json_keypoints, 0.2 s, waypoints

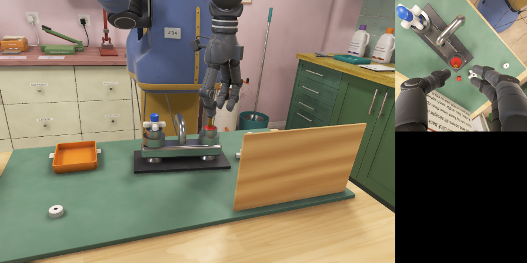R 710 -29 173, -2 3 -100, -66 75 4, 45, tips 0 -34 177, 15 33 178, -15 33 178. Base. Camera 1365 -272 410, -88 26 -41, 25 97 6
{"arm": {"points": [711.8, -33.0, 292.7, 731.3, -53.4, 171.6, 688.1, -4.6, 174.0], "thumb": [0.0, -34.5, 176.6], "index": [15.2, 33.2, 178.4], "middle": [-15.2, 33.2, 178.4]}, "base": [0.0, 0.0, 0.000]}

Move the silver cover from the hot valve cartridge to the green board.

{"arm": {"points": [711.8, -48.6, 280.6, 730.6, -70.5, 159.6, 686.8, -21.9, 161.7], "thumb": [0.0, -34.1, 176.6], "index": [15.2, 32.5, 178.3], "middle": [-15.2, 32.5, 178.3]}}
